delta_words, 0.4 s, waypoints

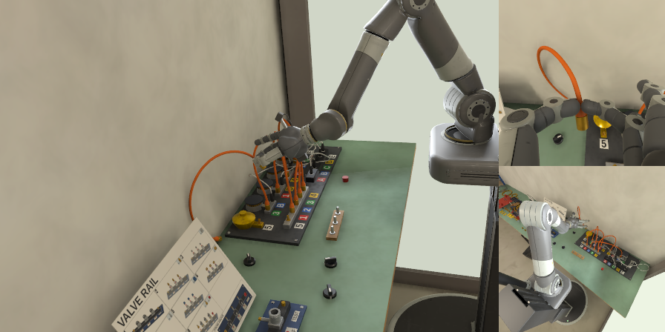R -62 700 1406, -88 43 20, 27 12 95, 1, tips 0 -15 158, 30 95 177, 0 9 162, -30 95 176. Base. Camera 1019, -6 46 89, 99 12 0

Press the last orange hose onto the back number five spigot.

R right 10 up 80 tipnear 2 ccw 4 tipleft 2 close 1t500526480i500499500m500460462r500499500 B500500500
